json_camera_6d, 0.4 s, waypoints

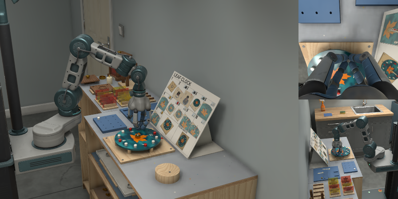R -46 127 1872, 0 93 38, 94 13 -33, 11, tips 0 -14 158, 15 0 158, 0 16 158, -15 0 158. Base. Camera 871, 0 -93 -38
{"arm": {"position": [-0.046, 0.127, 1.872], "rotation": [0.354, -0.351, 0.867, 0.935, 0.134, -0.327], "gripper": 0.011, "thumb": [0.000, -0.014, 0.158], "index": [0.015, 0.000, 0.158], "middle": [0.000, 0.016, 0.158], "ring": [-0.015, 0.000, 0.158]}, "base": [0.000, 0.000, 0.000]}

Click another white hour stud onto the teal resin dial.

{"arm": {"position": [-0.047, 0.125, 1.872], "rotation": [0.354, -0.351, 0.867, 0.935, 0.134, -0.328], "gripper": 0.000, "thumb": [0.000, -0.003, 0.153], "index": [0.002, 0.000, 0.151], "middle": [0.000, 0.001, 0.151], "ring": [-0.003, 0.000, 0.151]}, "base": [0.000, 0.000, 0.000]}
